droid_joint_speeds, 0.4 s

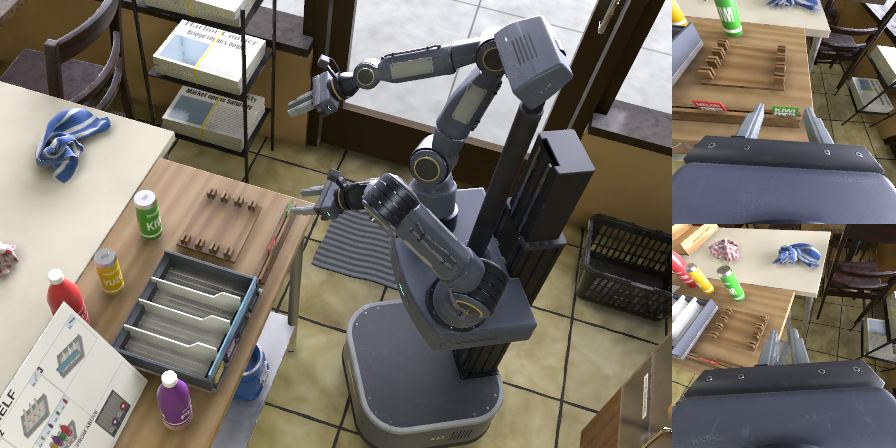R joints 35 -22 14 127 14 14 147, 416 -353 1078, 81 -12 -57, -15 -99 -1, 16. L joints -36 56 25 115 51 -57 129, 412 -186 899, 76 -40 -51, -47 -88 0, 57. Torso joints 455. Base. Camera 656 1017 2383, -17 -59 -79, -98 18 8

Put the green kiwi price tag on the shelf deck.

[0.00, 0.00, 0.00, 0.00, 0.00, 0.00, 0.00, 0.85, -0.01, 0.05, -0.01, -0.04, -0.02, -0.01, 0.01, 0.48, 0.000, 0.000, 0.000, 0.000]
